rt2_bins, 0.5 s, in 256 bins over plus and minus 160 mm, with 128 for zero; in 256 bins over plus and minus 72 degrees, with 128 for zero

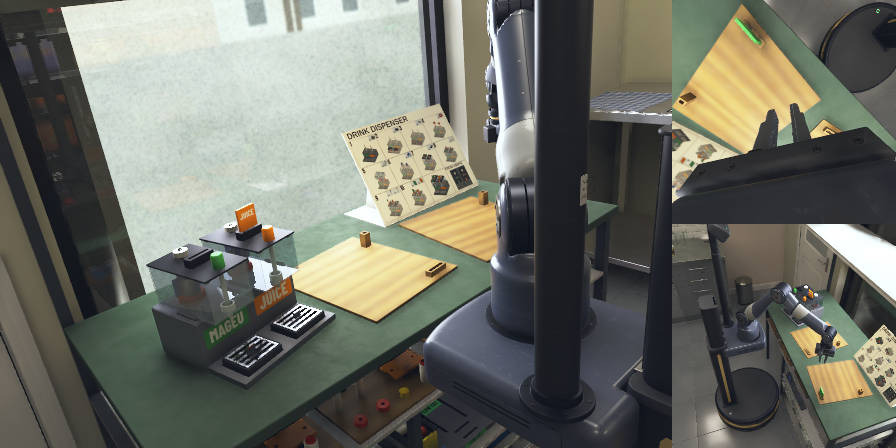R 419 -423 198, 0 0 -100, -83 55 0, 20. Base. Camera -357 668 620, 75 -55 -37, -62 -77 -13

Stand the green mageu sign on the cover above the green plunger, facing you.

0 103 49 97 128 128 164 209 128 128 128
